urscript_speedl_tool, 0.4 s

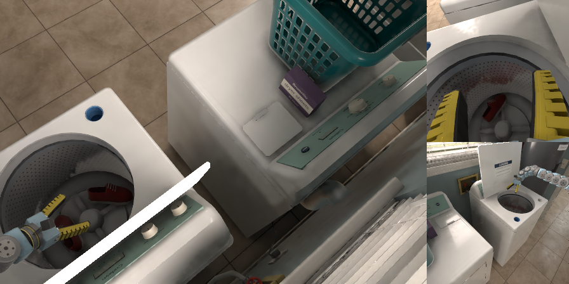R -275 1126 206, 57 58 58, 72 0 -70, 81. Base. Camera 2139, 10 93 36, 99 -10 0

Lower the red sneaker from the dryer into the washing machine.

halt
